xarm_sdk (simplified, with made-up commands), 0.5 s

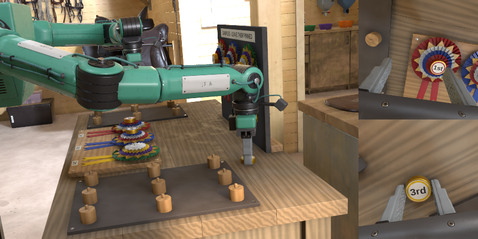R 729 -403 894, 0 0 -100, -36 -93 0, 40. L 482 78 1035, 0 0 -100, -1 -100 0, 80. Base. Camera 401 -1429 1281, 14 96 -24, 98 -17 -8
right.set_servo_cartesian([729.0, -403.4, 894.5, 179.7, 0.1, -21.0])
right.set_gripper_position(312)
left.set_servo_cartesian([481.6, 78.5, 1034.9, 179.9, 0.0, -0.3])
left.set_gripper_position(621)
base.move(0.0, 0.0, 0.0)

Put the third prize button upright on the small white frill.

right.set_servo_cartesian([728.7, -403.0, 898.8, 179.9, -0.2, -21.0])
right.set_gripper_position(226)
left.set_servo_cartesian([481.7, 78.6, 1034.8, 179.9, 0.0, -0.3])
base.move(0.0, -0.1, 0.0)
